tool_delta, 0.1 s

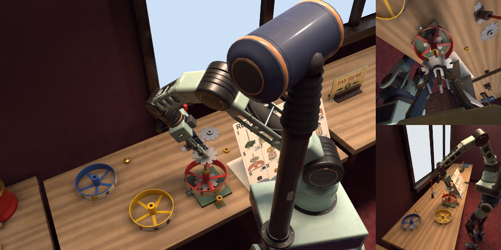R -14 952 882, 48 88 3, -4 -1 100, 27. Base. Camera 1166, -5 68 73, 100 7 0

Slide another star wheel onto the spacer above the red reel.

R520500536500501500473 B500500500
